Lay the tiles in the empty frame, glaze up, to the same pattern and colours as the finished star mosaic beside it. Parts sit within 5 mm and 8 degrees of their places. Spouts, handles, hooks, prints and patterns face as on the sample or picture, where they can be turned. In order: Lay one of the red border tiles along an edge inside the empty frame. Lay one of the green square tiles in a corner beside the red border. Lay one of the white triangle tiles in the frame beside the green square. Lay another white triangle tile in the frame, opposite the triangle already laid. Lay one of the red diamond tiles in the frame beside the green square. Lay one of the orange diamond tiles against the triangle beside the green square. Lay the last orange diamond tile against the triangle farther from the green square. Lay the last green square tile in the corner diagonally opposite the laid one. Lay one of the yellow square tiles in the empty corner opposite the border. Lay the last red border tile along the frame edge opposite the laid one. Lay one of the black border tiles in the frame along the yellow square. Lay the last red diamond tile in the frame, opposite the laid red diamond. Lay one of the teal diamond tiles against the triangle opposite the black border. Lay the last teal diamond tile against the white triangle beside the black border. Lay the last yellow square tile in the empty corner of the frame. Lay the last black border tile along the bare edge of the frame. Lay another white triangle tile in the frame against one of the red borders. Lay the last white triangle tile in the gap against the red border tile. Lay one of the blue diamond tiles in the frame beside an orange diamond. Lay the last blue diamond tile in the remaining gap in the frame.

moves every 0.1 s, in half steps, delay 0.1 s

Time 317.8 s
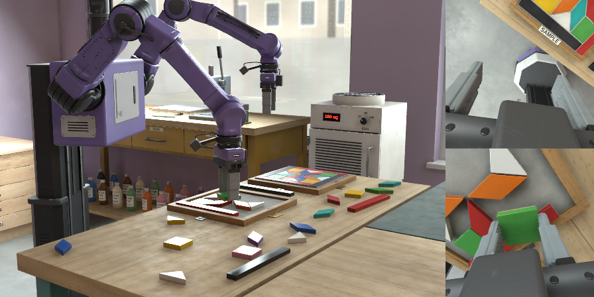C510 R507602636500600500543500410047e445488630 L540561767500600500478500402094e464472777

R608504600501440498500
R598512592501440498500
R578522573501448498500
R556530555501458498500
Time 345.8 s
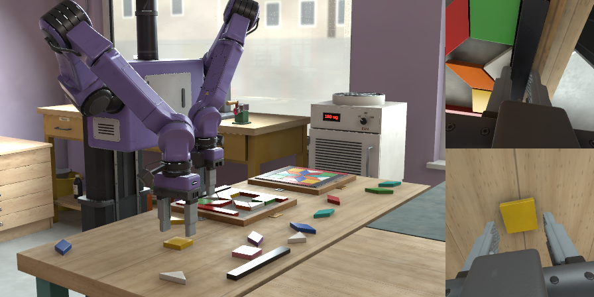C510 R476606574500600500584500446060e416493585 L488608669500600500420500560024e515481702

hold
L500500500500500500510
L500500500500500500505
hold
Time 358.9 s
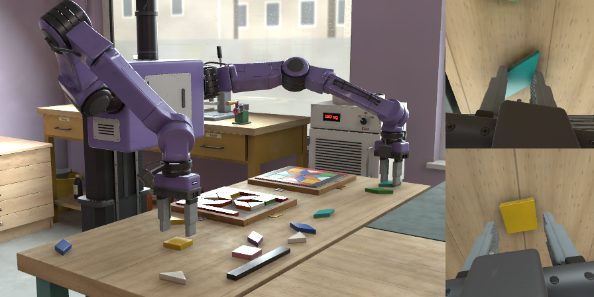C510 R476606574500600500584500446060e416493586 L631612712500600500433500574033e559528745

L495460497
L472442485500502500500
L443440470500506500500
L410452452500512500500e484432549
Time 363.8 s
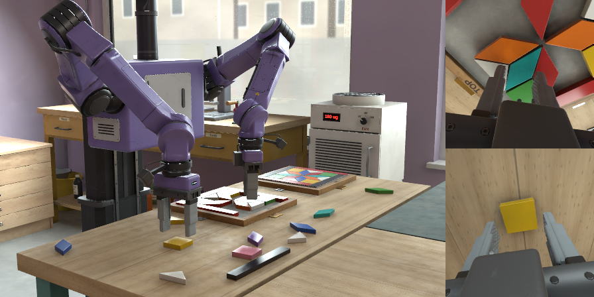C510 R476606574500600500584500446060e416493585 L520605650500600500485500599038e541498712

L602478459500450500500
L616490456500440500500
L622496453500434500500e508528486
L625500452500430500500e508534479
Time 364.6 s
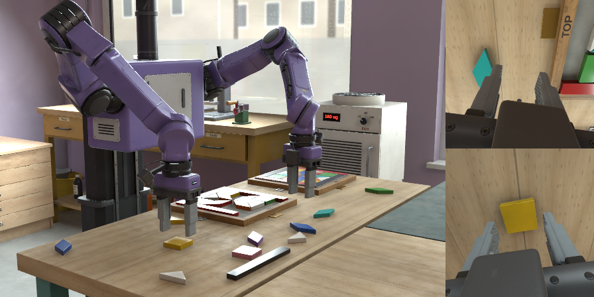C510 R476606574500600500584500446060e416493586 L554602636499600501429499571046e544505709

L574526470498444499500
L548528482498458499500
hold
hold
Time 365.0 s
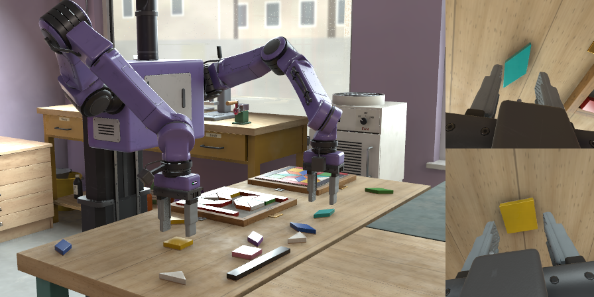C510 R476606574500600500584500446060e416493586 L566606632499600500412499547046e543512704

hold
hold
hold
L501514498
L501528498
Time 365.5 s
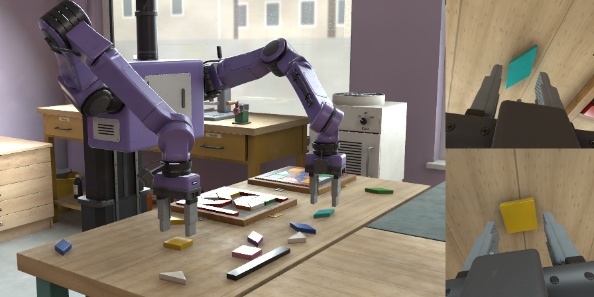C510 R476606574500600500584500446060e416493586 L566607632500600500410500544046e543513703

L500536500
L500532500
hold
hold
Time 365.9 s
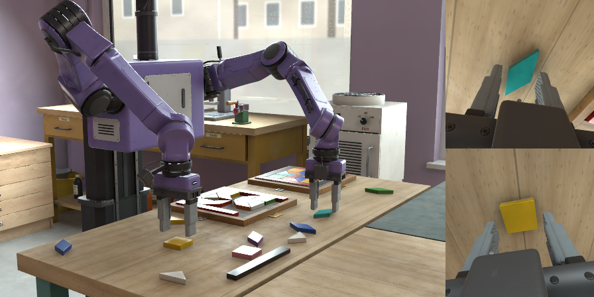C510 R476606574500600500584500446060e416493586 L567611631500600500410500544046e543516702

hold
L499502502500500500482
hold
L500500500
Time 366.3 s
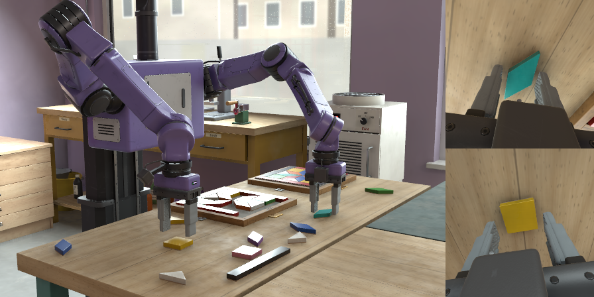C510 R476606574500600500584500446060e416493586 L567612631500600500410500544033e543517701

hold
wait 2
L500482500
L496464502
L475446511500508500500
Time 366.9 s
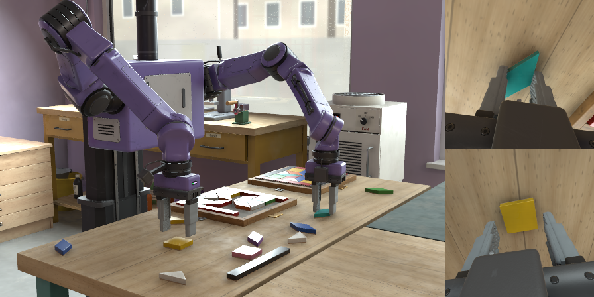C510 R476606574500600500584500446060e416493586 L567611631500600500410500544033e543517701

L446440519500518500500
L414452530500530500500e495432535
L390468539502540501500e493434535
L374484545502546501500e490442532
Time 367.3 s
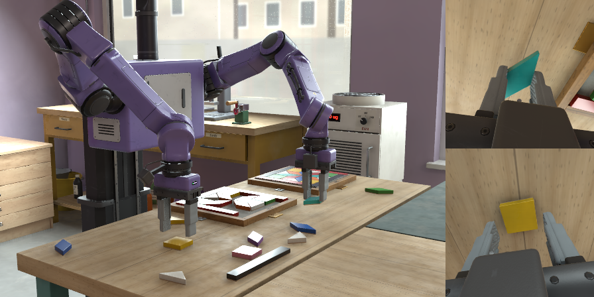C510 R476606574500600500584500446060e416493586 L558603634500600499415501553033e542508705

L368492548502550501500e487448525
L365498549500552500500e483454520
L363498548500552500500e480458514
L362500550502552501500e479462508
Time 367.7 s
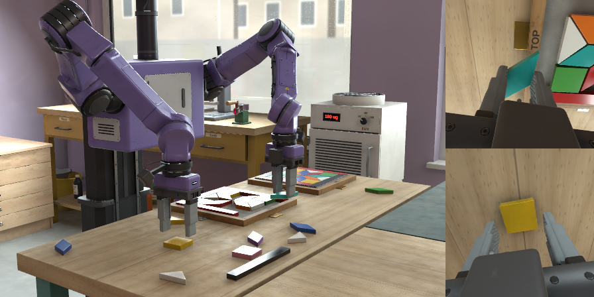C510 R476606574500600500584500446060e416493585 L538602641501600500432501573033e541499710

L363498548502552501500e476466502
L365500549502552501500e474470496
L367502550502552501500
L373504547499550502500
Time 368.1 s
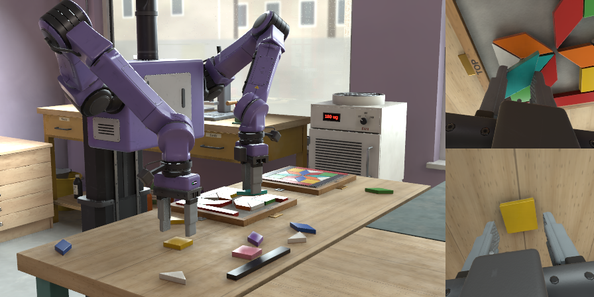C510 R476606574500600500584500446060e416493585 L517602648501600500455500589033e537493710

L382508543499550502500
L404514535499544502500
L428520526502536501500
L457518516502524501500
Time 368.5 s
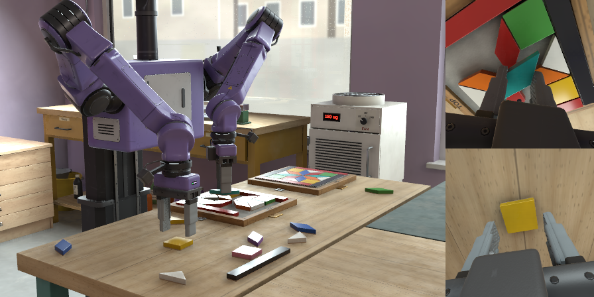C510 R476606574500600500584500446060e416493585 L500603655500600500479501598033e532490707

hold
hold
hold
L499500502
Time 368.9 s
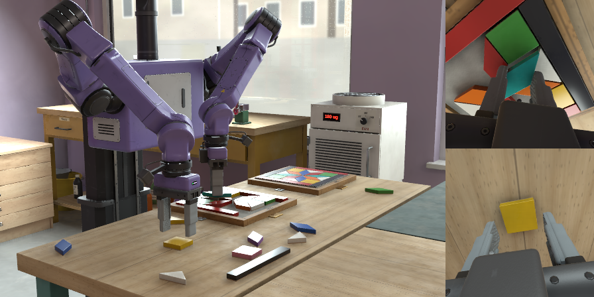C510 R476606574500600500584500446060e416493586 L496605656500600500487500599033e530491705

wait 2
L499504502
L501510503
L501514503
L501518503
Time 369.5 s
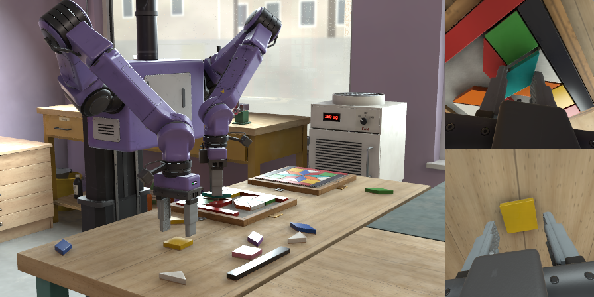C510 R476606574500600500584500446060e416493586 L496606656500600500487500599033e530491704

L500516500
L500512500
hold
L500504500
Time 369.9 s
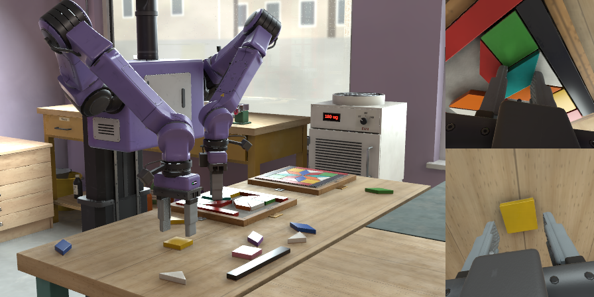C510 R476606574500600500584500446060e416493586 L496608656500600500487500599033e530492703

hold
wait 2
L500500500500500500510
L500500500500500500505
hold
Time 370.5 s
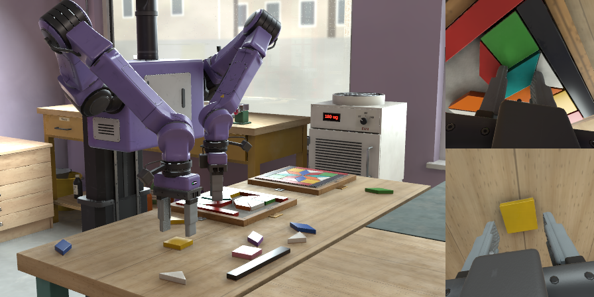C510 R476606574500600500584500446060e416493586 L496609656500600500486500599033e530492703

hold
hold
hold
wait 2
L501496503
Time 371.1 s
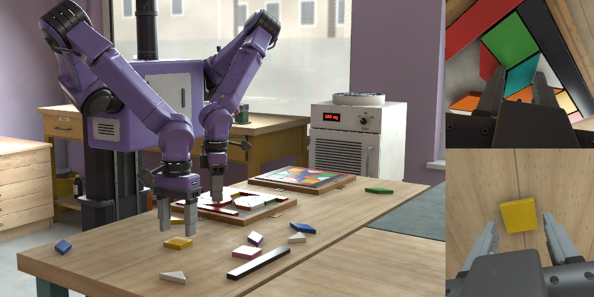C510 R476606574500600500584500446060e416493586 L496609656500600500486500599038e530493703

R500502500 L502482504e508494514
R499506502502498501500 L510466511e515486530
R499508502 L530458528500496500500e525476555
R499510502 L554456549500492500540e533470581
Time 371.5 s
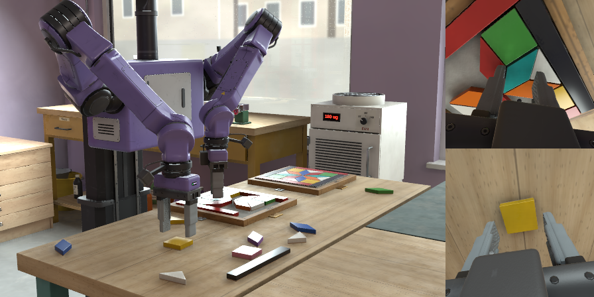C510 R476607574500600500584500446060e416493585 L496606657500600500486500599038e531492704

L579466571500486500540e539472601
L594474585500480500540e542476616
L602484594500478500518e541482625
L606488599500476500500e535490631
